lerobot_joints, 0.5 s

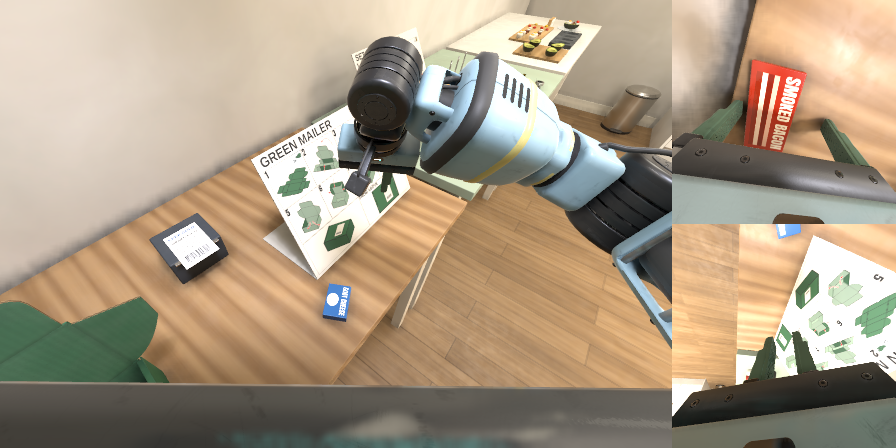R joints 90 18 -70 99 63 -106 81, 494 -63 1112, 34 -6 -94, 16 99 -1, 24. L joints 65 81 -84 53 -76 65 -60, 305 744 875, 0 -1 -100, -48 -88 0, 110. Torso joints 512. Base. Head 1 47. Camera 99 1 1436, 68 1 -74, 1 -100 0
{"right_j1.pos": 90.3, "right_j2.pos": 18.4, "right_j3.pos": -70.2, "right_j4.pos": 98.6, "right_j5.pos": 62.8, "right_j6.pos": -106.3, "right_j7.pos": 80.8, "right_grip.pos": 22, "left_j1.pos": 64.5, "left_j2.pos": 80.7, "left_j3.pos": -84.3, "left_j4.pos": 53.0, "left_j5.pos": -76.2, "left_j6.pos": 64.6, "left_j7.pos": -59.8, "left_grip.pos": 100, "t1.pos": 511.9, "forward.pos": 0.0, "left.pos": 0.0, "turn_left.pos": 0.0, "pan.pos": 0.6, "tilt.pos": 47.5}

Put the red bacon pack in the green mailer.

{"right_j1.pos": 90.2, "right_j2.pos": 18.4, "right_j3.pos": -70.2, "right_j4.pos": 98.6, "right_j5.pos": 62.8, "right_j6.pos": -106.3, "right_j7.pos": 80.8, "right_grip.pos": 22, "left_j1.pos": 64.5, "left_j2.pos": 80.6, "left_j3.pos": -84.3, "left_j4.pos": 53.0, "left_j5.pos": -76.2, "left_j6.pos": 64.5, "left_j7.pos": -59.8, "left_grip.pos": 50, "t1.pos": 511.9, "forward.pos": -0.2, "left.pos": -0.1, "turn_left.pos": 0.0, "pan.pos": 0.7, "tilt.pos": 47.5}
